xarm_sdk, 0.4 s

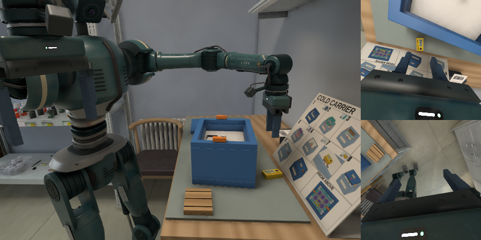R 354 -325 350, 0 0 -100, 0 -100 0, 110. L 597 217 179, 0 -1 -100, -41 91 -1, 51. Base. Camera 676 -506 445, -48 82 -31, 87 49 -5
right.set_servo_cartesian([353.7, -325.1, 349.7, -180.0, 0.0, 0.1])
right.set_gripper_position(850)
left.set_servo_cartesian([596.9, 217.0, 178.9, -179.6, -0.2, -155.6])
left.set_gripper_position(390)
base.move(0.0, 0.0, 0.0)

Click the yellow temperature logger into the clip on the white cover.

right.set_servo_cartesian([353.8, -325.1, 349.6, -180.0, 0.1, 0.1])
left.set_servo_cartesian([612.9, 218.6, 106.7, -179.5, 0.3, -140.3])
base.move(-0.2, 0.1, 0.0)
